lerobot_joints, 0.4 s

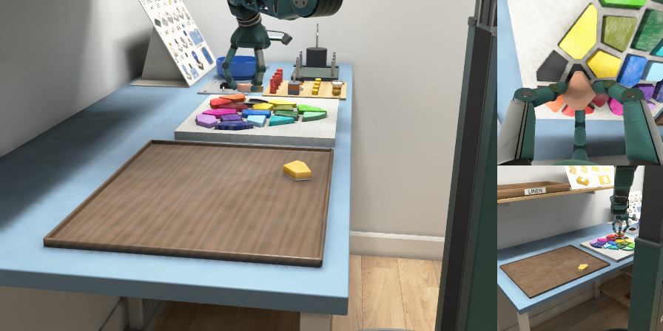R joints 48 35 63 -30 -84 -113, 392 -399 73, 5 11 -99, 42 90 12, 48, tips 0 -32 152, 28 16 152, -28 16 153. Torso joints 716. Base. Camera 262 1184 395, 8 -94 -32, -100 -8 0
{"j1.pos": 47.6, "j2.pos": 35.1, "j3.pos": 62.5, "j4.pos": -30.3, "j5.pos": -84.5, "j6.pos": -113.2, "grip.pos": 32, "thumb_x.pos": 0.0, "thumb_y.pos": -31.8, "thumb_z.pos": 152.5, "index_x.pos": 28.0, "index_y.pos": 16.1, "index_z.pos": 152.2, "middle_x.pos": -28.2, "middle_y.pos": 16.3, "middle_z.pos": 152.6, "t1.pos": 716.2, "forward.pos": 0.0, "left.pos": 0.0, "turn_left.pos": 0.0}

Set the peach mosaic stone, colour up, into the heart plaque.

{"j1.pos": 47.6, "j2.pos": 35.1, "j3.pos": 57.4, "j4.pos": -30.7, "j5.pos": -80.3, "j6.pos": -110.2, "grip.pos": 22, "thumb_x.pos": 0.0, "thumb_y.pos": -26.1, "thumb_z.pos": 151.4, "index_x.pos": 21.6, "index_y.pos": 12.7, "index_z.pos": 150.2, "middle_x.pos": -20.1, "middle_y.pos": 11.6, "middle_z.pos": 150.2, "t1.pos": 716.3, "forward.pos": 0.0, "left.pos": 0.0, "turn_left.pos": 0.0}
